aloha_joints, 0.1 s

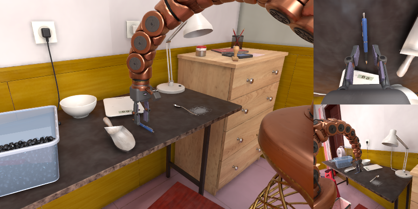R joints -64 18 18 17 -25 18 30, 485 412 32, 1 0 -100, -30 95 0, 32. Torso joints 540. Camera -219 633 390, 86 -35 -37, -37 -93 0
[-1.109, 0.322, 0.312, 0.299, -0.431, 0.308, 0.532, 0.33, 0.540]

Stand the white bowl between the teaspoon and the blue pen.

[-1.119, 0.307, 0.320, 0.286, -0.439, 0.316, 0.539, 0.38, 0.539]
